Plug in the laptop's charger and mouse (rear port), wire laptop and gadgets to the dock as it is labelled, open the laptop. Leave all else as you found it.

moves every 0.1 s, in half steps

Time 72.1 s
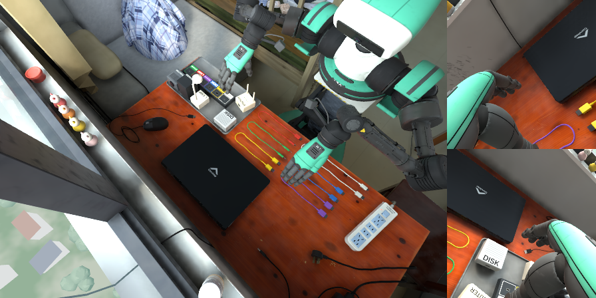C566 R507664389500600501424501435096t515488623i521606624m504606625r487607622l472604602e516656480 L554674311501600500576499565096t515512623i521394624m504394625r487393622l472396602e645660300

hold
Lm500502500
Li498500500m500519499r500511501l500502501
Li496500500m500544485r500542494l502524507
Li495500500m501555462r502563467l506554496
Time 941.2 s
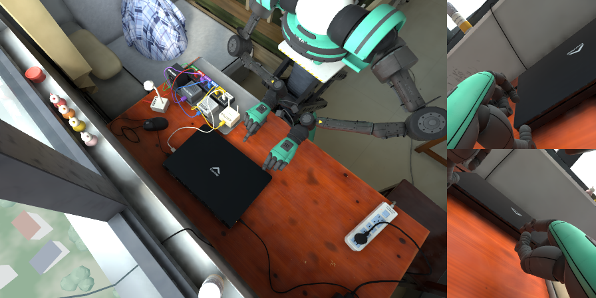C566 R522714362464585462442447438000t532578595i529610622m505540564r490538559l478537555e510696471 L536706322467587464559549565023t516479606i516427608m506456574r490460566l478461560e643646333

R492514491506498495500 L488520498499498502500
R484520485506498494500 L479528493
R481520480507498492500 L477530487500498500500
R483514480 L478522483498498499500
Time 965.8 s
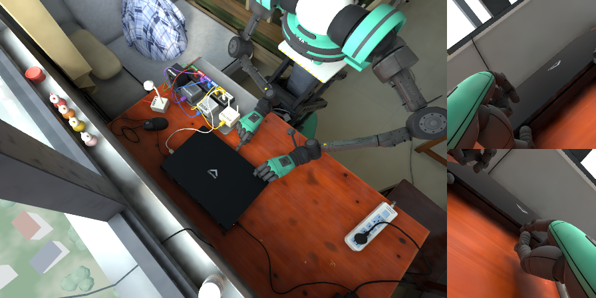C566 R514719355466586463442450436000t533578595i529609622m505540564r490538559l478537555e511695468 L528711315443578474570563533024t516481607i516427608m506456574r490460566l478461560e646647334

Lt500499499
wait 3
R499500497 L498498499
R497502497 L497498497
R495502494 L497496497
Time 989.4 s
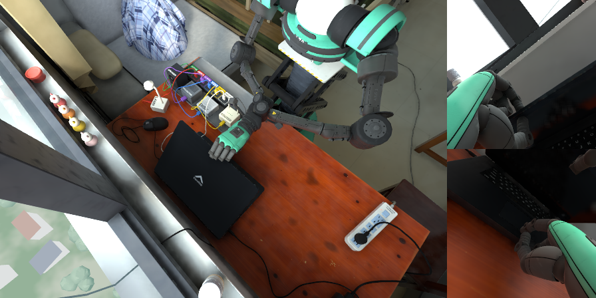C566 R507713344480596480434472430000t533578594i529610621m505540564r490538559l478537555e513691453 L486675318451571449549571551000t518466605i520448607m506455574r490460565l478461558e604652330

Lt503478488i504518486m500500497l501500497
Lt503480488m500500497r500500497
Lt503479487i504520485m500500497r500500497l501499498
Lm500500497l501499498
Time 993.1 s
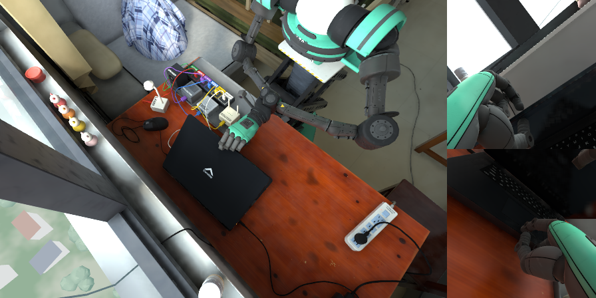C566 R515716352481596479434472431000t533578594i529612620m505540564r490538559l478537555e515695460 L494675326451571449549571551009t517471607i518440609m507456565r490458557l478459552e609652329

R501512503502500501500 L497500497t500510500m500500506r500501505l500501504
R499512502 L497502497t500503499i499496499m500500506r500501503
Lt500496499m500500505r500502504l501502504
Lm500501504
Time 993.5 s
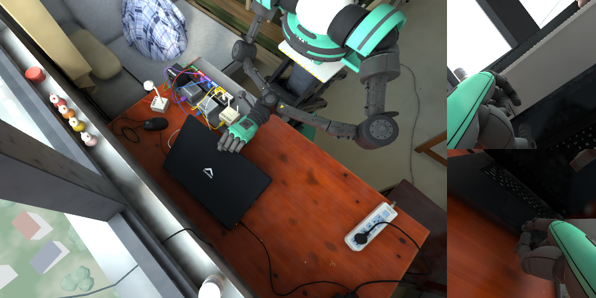C566 R515716352481596478434471431000t533578594i529613620m505540564r490538559l478537555e515695460 L494675325451571449549571551017t517477606i517433608m507456571r490459562l478460556e609652329

Ri500495502 Lt500496500m500500503l501501503
Lr500500502
Ri501494503 Ll500500502
Lr500499501l500500501
Ri500493503 L499500497
Ri500493503
hold
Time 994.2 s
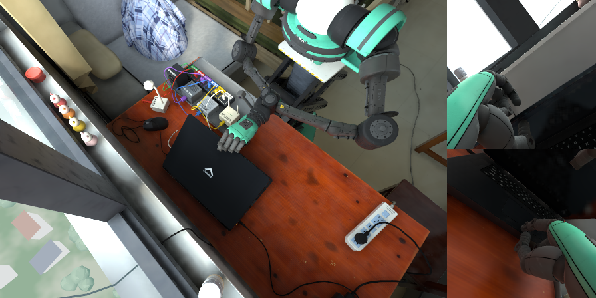C566 R515716352480596478434470431000t533578594i529612621m505540564r490538559l478537555e515695461 L494675325451571449549571551013t517473606i517433608m507456574r490460566l479461559e609652329

Ri500492503 L499500497
Ri500491503
hold
R500514500 L497498497
R500518500i500491503 L494494494
R500520500 L491490489
R498522499i500490503 L488484486t501499500
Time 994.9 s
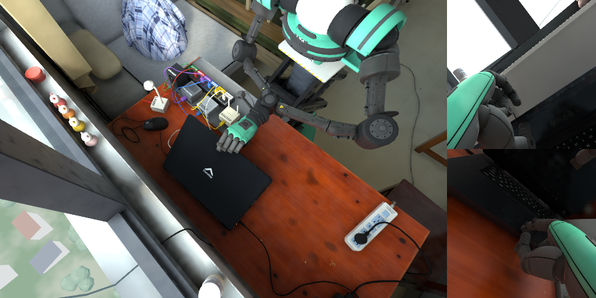C566 R515716352480595477434470431000t533578594i529613620m505540564r490538559l478537555e515695461 L493674325451571449550570551015t517474607i517433608m507456574r490460566l479461559e608652329

R498522499i500489504 L483478482
Ri500488504 L478472476t500497498
Ri500487504 L473470473t500496498
L470466468t500495497e482480497
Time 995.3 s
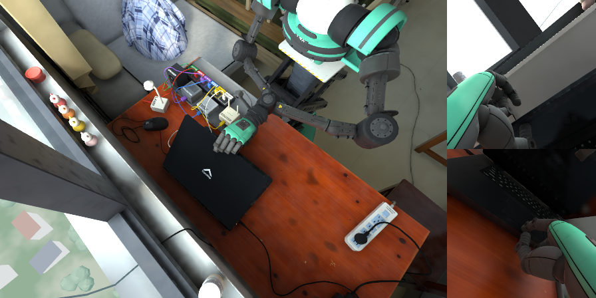C566 R515717352480595476434469432000t533578594i528613620m505540564r490538559l478537555e515695461 L491670322451571449550570551016t517476608i517433608m507456574r490460566l479461559e606650329

Ri500486505e495496496 L467464465t501494497e480478498
L464466462t501493497e479482500
L462466461t501492497e477484501
Ri501485505 L462468461
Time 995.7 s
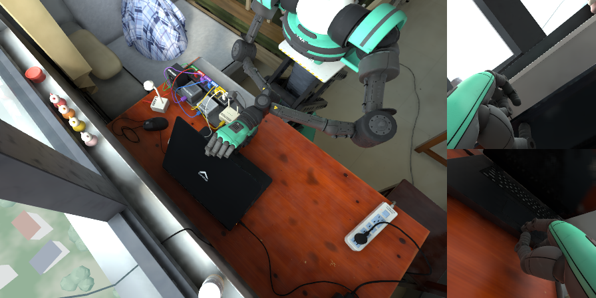C566 R515717352479595476434469432000t533578594i528612620m505540564r490538559l478537555e514695461 L485664316451571449550570551016t516476607i517433608m507456574r490460566l479461559e602647329

L462470461t502491497
Ri501484505 L461470458
L460472460502500501500t503491497
R497522501i500484504 L460476460t503490497
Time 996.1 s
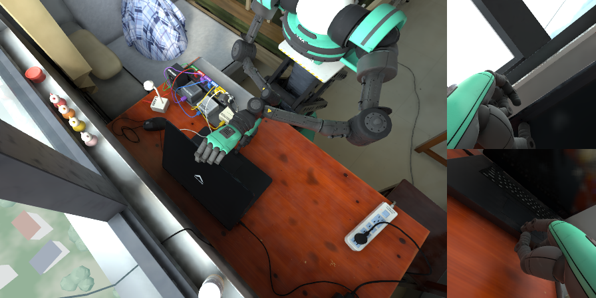C566 R515716352479595476434468432000t533578594i529612621m505540564r490538559l478537555e514695461 L479659309452571449550570551016t516475607i517433608m507456574r490460566l479461559e598645329

L458478460
Ri500483504 L458480460e468484509
Ri500483505 L458482460e465484510
L459484458t503491498e463488511
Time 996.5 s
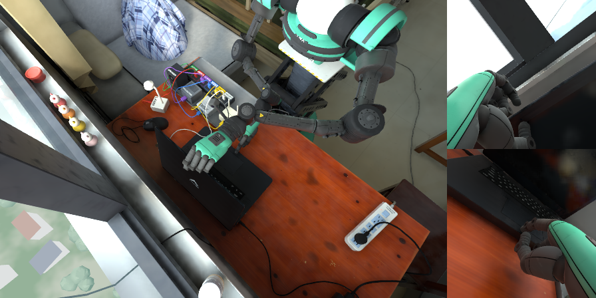C566 R515716352479595476434468432000t533578594i529611621m505540564r490538559l478537555e514695461 L471655301452571449550570551015t517475607i517433608m507456574r490460566l479461559e591642331

Ri500483505 L459488458e462490513
L457490457t503491498e462490515
L457494457e459490519
Ri499482505 L459500458
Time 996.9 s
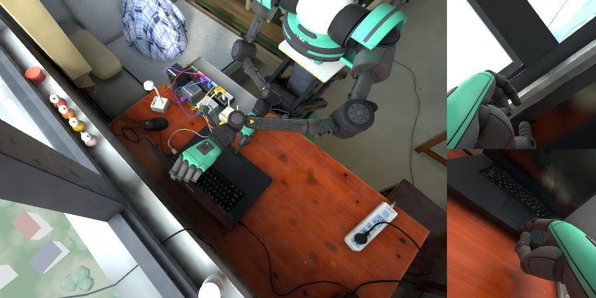C566 R515716352479595476434468432000t533578594i529611621m505540564r490538559l478537555e514695461 L464653293452571449550570551015t517474607i517433608m507456574r490460566l479461559e584640334

L462500461
Ri499482505 L466502467
Ri499481505 L474502475
L481504481
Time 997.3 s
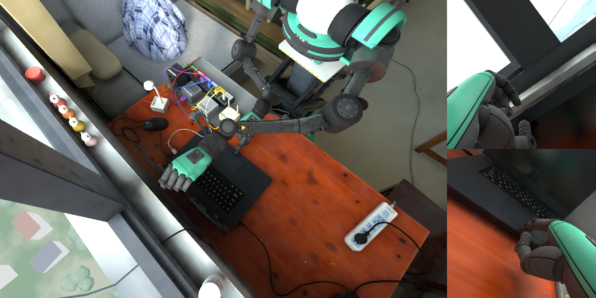C566 R515716352479595476434468432000t533578594i529611621m505540564r490538559l478537555e514695461 L458653288451571449549570551014t518473606i517433608m507456574r490460566l479461559e577640338

L488504486
Ri499481506 Lt501493499
hold
Ri498480506
Ri498481505
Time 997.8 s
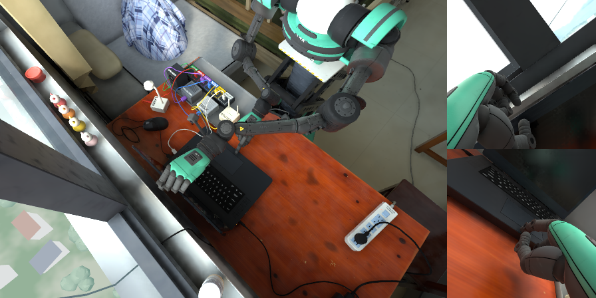C566 R515716352479595476434468432000t533578594i529611621m505540564r490538559l478537555e514695461 L457653287451571449549571551012t518472606i517433608m507456574r490460566l479461559e576639338

R500518500i499482505 L499492496t500494499
R499506502i499482505 L509472505
R499496502 L531454514
R501488503i498483504 L561448519t499503501e564480461
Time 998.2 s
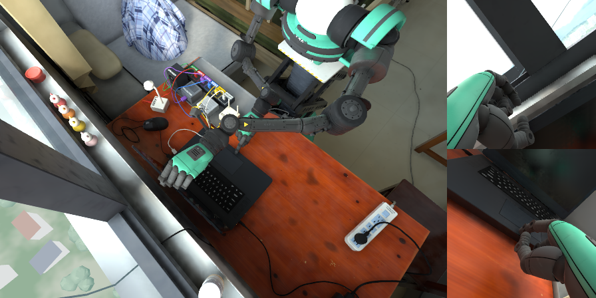C566 R514715352480595477434470431000t533578594i530607623m505540564r490538559l478537555e514694460 L459648288451571449549570551007t518466605i517433608m507456574r490460566l479461559e580638336

R503478503i498483503 L586454520t499506501e586484458
R504466508i498490501 L602472521t499506501e600494460
R502456507 L609490519e609498467
R501454509i501512497 L611506514503502497500
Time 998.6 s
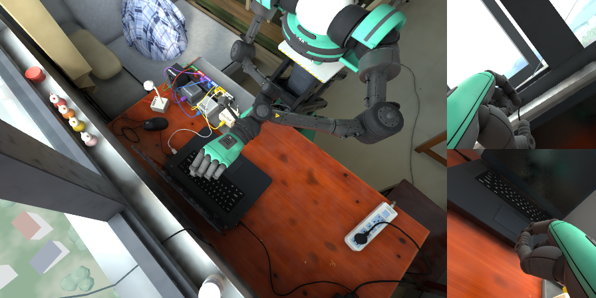C566 R515708353481596480434472430000t533578594i527592625m505540564r490538559l478537555e513694459 L482641293451571449549571551013t517472606i517433608m507456574r490460566l479461559e600636328

R501454509i501515497 L611516505507504492500
R502458513 L610528497510506488500
R502456515i501508498 L609534494510508487500
R501456517 L607538492512508487500
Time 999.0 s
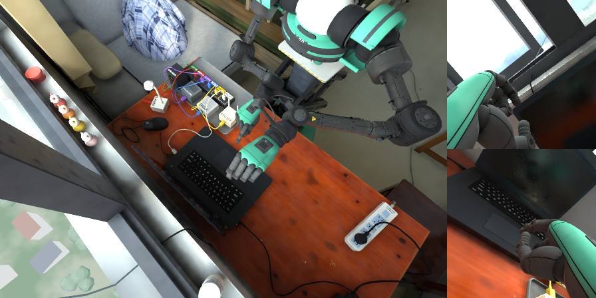C566 R515698356481596480434473430000t533578594i529608622m505540564r490538559l478537555e513693457 L505647294454577456556564553013t517473606i517433608m507456574r490460566l479461559e623636326

R501458517 L607538492512508487500
R499458516e489490495 L607538492512508487500
R499458516e487490494 L607538492510508487500
R499458516 L607536492510508487500
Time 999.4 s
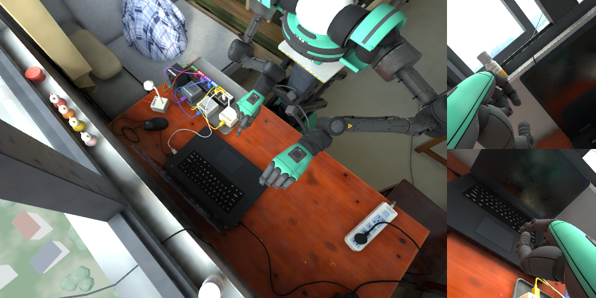C566 R515689360481596480434472430000t533578594i529610622m505540564r490538559l478537555e511691456 L528655292459584464564554554013t517473606i517433608m507456574r490460566l479461559e645634332

R499464516 L607538492513508485500
R500470513 L607538492512508487500
R501478511 L594534494510508488500
R500480508 L573524495507506490500
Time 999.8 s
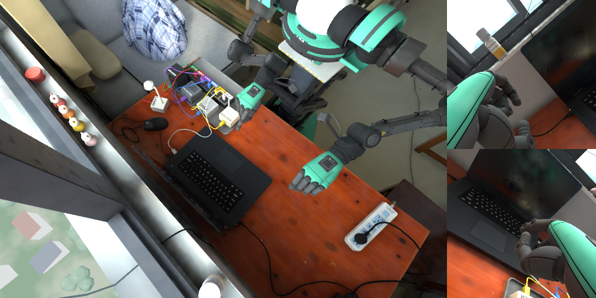C566 R515683362481596480434472430000t533578594i529610622m505540564r490538559l478537555e510690455 L549662292465589473571545554013t517473606i517433608m507456574r490460566l479461559e663630343

R498484506 L545514497506504494500
R499492504 L520508498
hold
R500500500 L500500500
hold
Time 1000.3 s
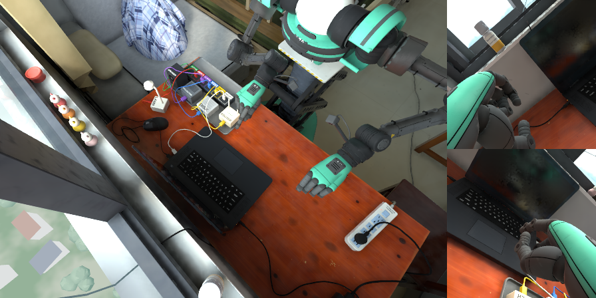C566 R514682363481596480434473430000t533578594i529610622m505540564r490538559l478537555e510690455 L553663291466591475573542554013t517473606i517433608m507456574r490460566l479461559e667629346

hold
hold
R499500497
L499500502
hold
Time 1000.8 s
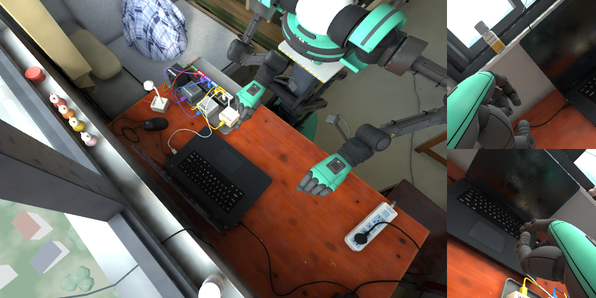C566 R514682363481596480434473430000t533578594i529610622m505540564r490538559l478537555e510689454 L553663292466591475573542554013t517473606i517433608m507456574r490460566l479461559e667629346

hold
hold
hold
hold
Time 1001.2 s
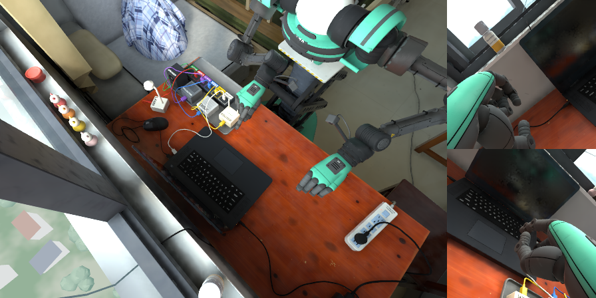C566 R514682363481596480434473430000t533578594i529610622m505540564r490538559l478537555e510689454 L553663292466591475573542554013t517473606i517433608m507456574r490460566l479461559e667629346

hold
hold
hold
hold
